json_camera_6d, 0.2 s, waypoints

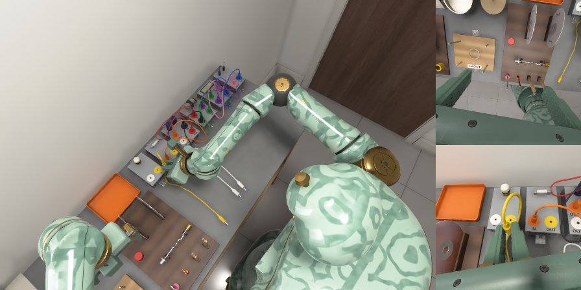R -170 68 920, -66 9 74, 35 -84 41, 11. L -226 250 613, 0 45 89, 67 -66 34, 110. Base. Camera 974, 0 -45 -89
{"right": {"position": [-0.170, 0.068, 0.920], "rotation": [-0.659, -0.538, -0.525, 0.354, -0.838, 0.415], "gripper": 0.011}, "left": {"position": [-0.226, 0.250, 0.613], "rotation": [-0.744, -0.598, 0.299, 0.668, -0.662, 0.339], "gripper": 0.110}, "base": [0.000, 0.000, 0.000]}

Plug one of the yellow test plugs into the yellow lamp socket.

{"right": {"position": [-0.186, 0.058, 0.911], "rotation": [-0.660, -0.538, -0.524, 0.354, -0.838, 0.415], "gripper": 0.000}, "left": {"position": [-0.226, 0.250, 0.613], "rotation": [-0.744, -0.598, 0.298, 0.668, -0.662, 0.339], "gripper": 0.110}, "base": [0.000, 0.000, 0.000]}
